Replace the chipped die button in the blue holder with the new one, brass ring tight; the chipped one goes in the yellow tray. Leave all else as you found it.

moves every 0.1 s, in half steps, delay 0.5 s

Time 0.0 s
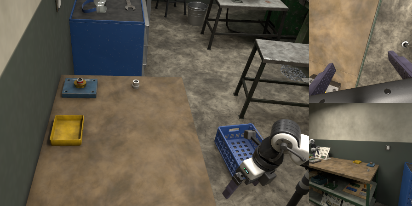C539 R576685387479598505584515552110e665669356

hold
R500496500
R500488500e500488500
R500476500e500474500
R500462500e500462500
R500452500e498456501
R500446500e497452502
R500452500e498454501
R500456500e500456500
R500458500e500456500
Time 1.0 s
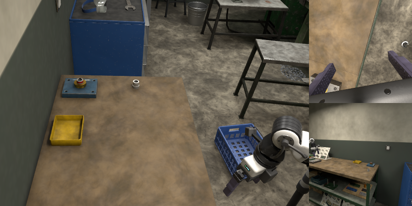C539 R576682387479598505584515552110e665667356

R500456500e500456500
R500456500e500456500
R500456500e500456500
R500456500e500456500
R500458500e500456500
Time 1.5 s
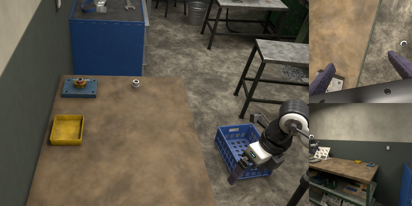C539 R576669387479598505584515552110e665655357

R500458500e502458499
R500456500e500456500
R500456500e500456500
R500456500e500456500
R500460500e502458499
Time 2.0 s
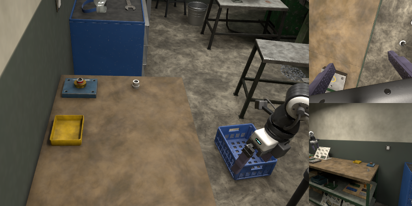C539 R576658387479598505584515552110e665644357

R500468500e503462498
R500480500e503472498
hold
hold
R500498500
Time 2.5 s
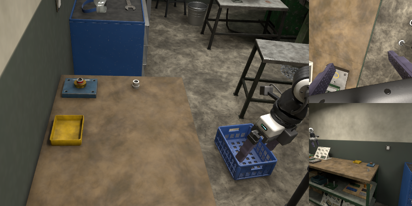C539 R576647387479598505584515552110e665633357

hold
hold
hold
Re486520491
Re472538486
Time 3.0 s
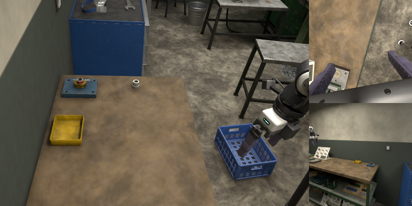C539 R576643387479598505584515552110e665627356

Re469542486
hold
R500500500
hold
hold
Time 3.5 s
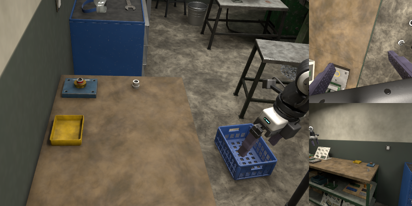C539 R576643387479598505584516552110e664628356

hold
B503498499
B508493498
B517487496
B525480494
B533475492
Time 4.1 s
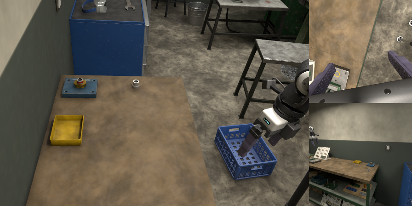C539 R576643387479598505584515552110e661634354

B539469490
B545465488
B549461487
B553458487
B555456486
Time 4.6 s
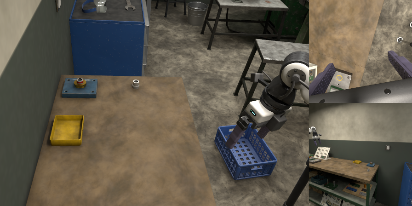C539 R568643395479598506585516551110e654633360

B556455486
B556456485
B554457486
B552459487
B548462488
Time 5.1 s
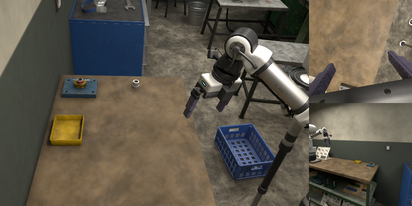C539 R543643422479598507587515547110e628633382

B543466489
B537471490
B530477492
B523482494
B515488496
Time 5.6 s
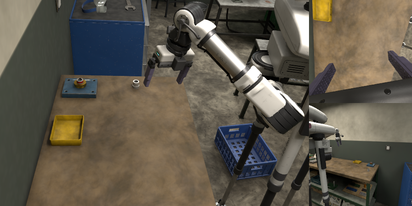C539 R515643455479598507589515543110e598633411

hold
hold
hold
hold
hold
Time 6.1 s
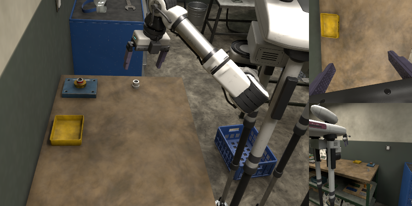C539 R500643474480598508590515540110e580633430

R478520527497514500500e490480510
R455540550493528498500e466478518
R441552568490536497500
R436556571492536499500
R438556570492538499500
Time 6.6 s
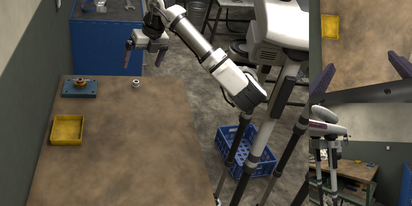C539 R499643475480598508590515540110e578633431

R438556570492538499500
R439556572493538498500
R438556573493538498500
R438556570493538498500
R438554570493538498500
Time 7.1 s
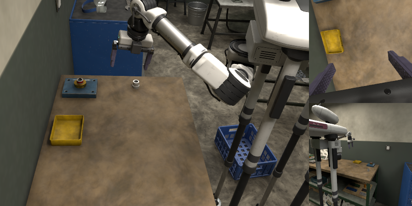C539 R487654489483598507598516515110e567632436

R438556570493538498500
R438556573493540498500
R438556573494540499500
R439556572496538498500
R438556570496538498500
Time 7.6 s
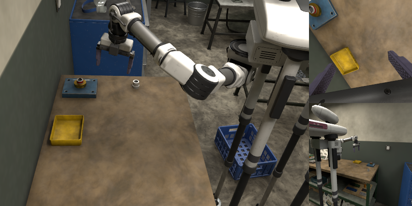C539 R471668507488599505597513480110e546636446

R438556570495538496500
R438556570495538496500
R438556570496538498500
R436556571498540497500
R436554571498540497500
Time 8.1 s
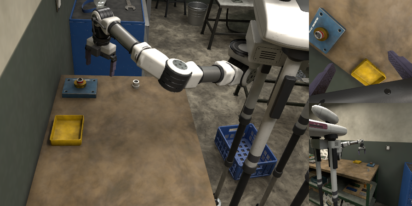C539 R456683526492600503585508448110e528643463

R439554569498536497500
R445550563498534497500
R452542552499530498500
R462534542499524498500
R477520523
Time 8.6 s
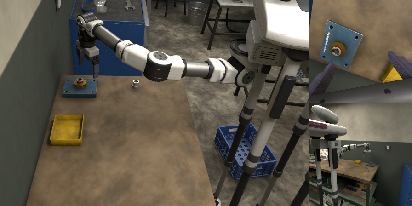C539 R440697544497600501562503421110e514650486

R492506509500504500500
hold
R499498498
R497506500501504502483
R497532500501532502500
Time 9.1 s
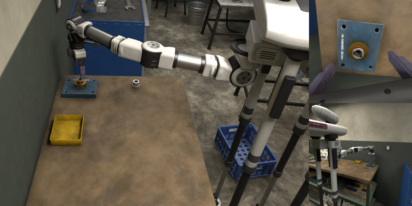C539 R428708559501600500539500408110e509656518

R499560498500560500471
R499572498500568500500
R500564500500560500478
R500548500501548502500
R500536500501538502460
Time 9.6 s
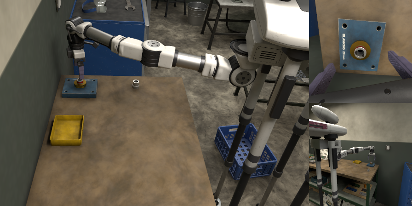C539 R427709559500600500535500406110e509657521

R500522500500522500460
R500510500500508500460
R499508498500500500490
R499508498500500500490
R499508498499500498490
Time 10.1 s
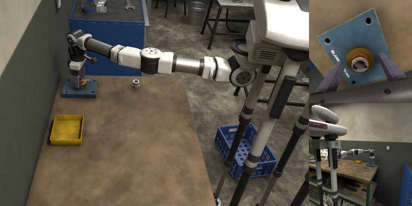C539 R427724559499600500485500401067e509664519

hold
R499508498500498500500
hold
hold
hold
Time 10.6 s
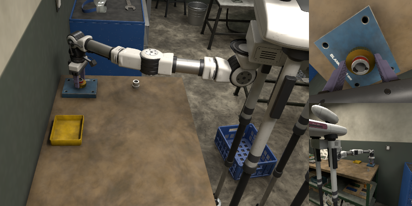C539 R427725559499600501477501403057e509665519

R499508498499452498500
R499508498499406498500
R499508498498384501500
R499508498498382501500
R499508498497382500500
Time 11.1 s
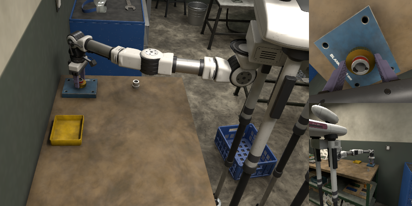C539 R427725559499600501477501403057e509665519

R499508498499382498500
R499508498499382498500
R499506498497380500500
R499506498497380500500
R499506498498380501500
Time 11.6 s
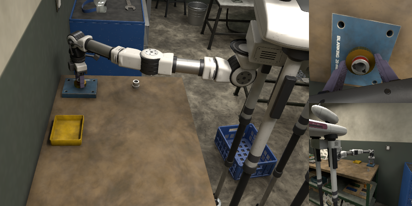C539 R427725559499600500555501417057e509665519

R499506498500382500500
R499506498498382501500
R497506500497380500500
R497506500497380500500
R497506500498382501500
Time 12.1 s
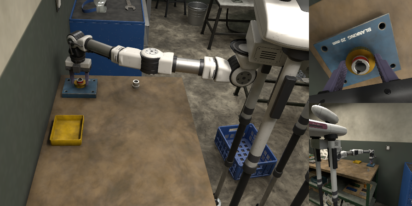C539 R427725559500600499600500504057e509665520

R496506498498382501500
R496506498498380501500
R496506498498380501500
R498506497497382502500
R498506497496382501500
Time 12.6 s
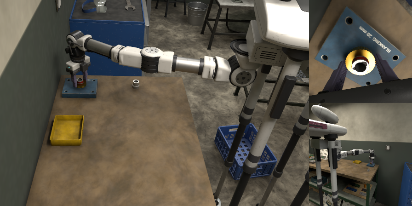C539 R427725559501600499548500588057e509665522

R498506497497380500500
R498506497497380500500
R498506497497382500500
R498506497497382500500
R498506497497380500500
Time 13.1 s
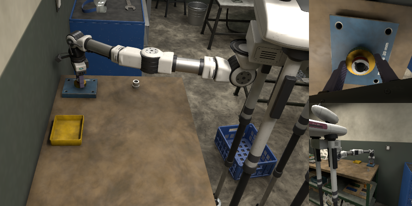C539 R427725559501600501450500587057e509665521

R498506497497380500500
R499506498499380498500
R499506498500388500511
R499506498500424500500
R498506497499470498500
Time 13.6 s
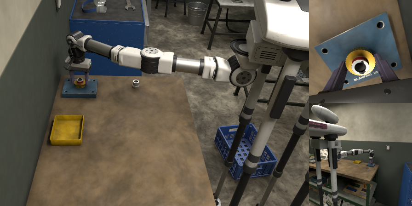C539 R427725559500600501400500502057e509665520

R499506498499534498500
R500504500500586500500
R500500500501612502500
R499498498502616499500
R500500500502618499500
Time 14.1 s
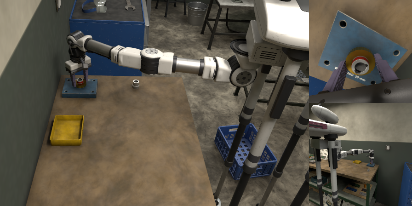C539 R427725559500600501432501427057e509665519

R501500502500618500500
R502500499501618502500
R500500500500618500500
R499500498502618499500
R498500501502618499500
